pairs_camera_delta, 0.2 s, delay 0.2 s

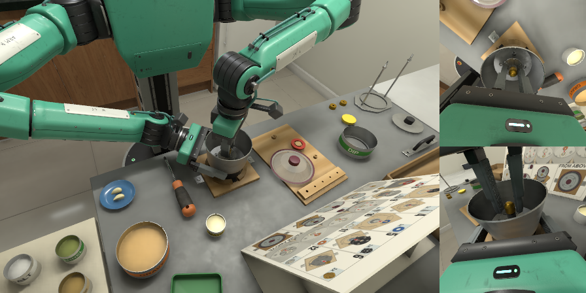R 18 31 650, 92 37 8, -23 72 -66, 105. L 21 3 620, -6 67 74, -39 67 -63, 26. Base. Camera 550, 6 -67 -74

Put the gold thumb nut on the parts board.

R: position x=+0 y=+0 z=+1 rotation rx=-0.4 ry=-0.1 rz=+0.2 grip=-9 | L: position x=+0 y=-1 z=+0 rotation rx=-2.9 ry=+35.1 rz=+38.6 | base forward=+0 left=+0 turn_left=+0.0
